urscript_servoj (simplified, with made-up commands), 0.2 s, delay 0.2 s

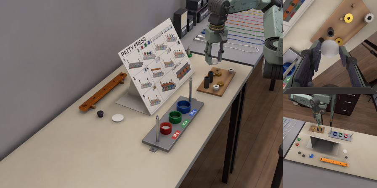R joints 74 113 -54 133 -49 97 -66, 493 19 1007, 0 0 -100, -71 -71 0, 42. Torso joints 607. Base. Camera 51 1339 1756, 44 -70 -56, -86 -51 -4
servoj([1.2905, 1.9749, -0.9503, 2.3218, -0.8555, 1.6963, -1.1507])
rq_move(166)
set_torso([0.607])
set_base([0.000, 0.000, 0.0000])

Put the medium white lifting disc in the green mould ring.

servoj([0.9090, 2.0089, -0.9981, 2.1786, -0.8827, 1.7319, -1.1198])
rq_move(172)
set_base([0.000, 0.000, 0.0001])
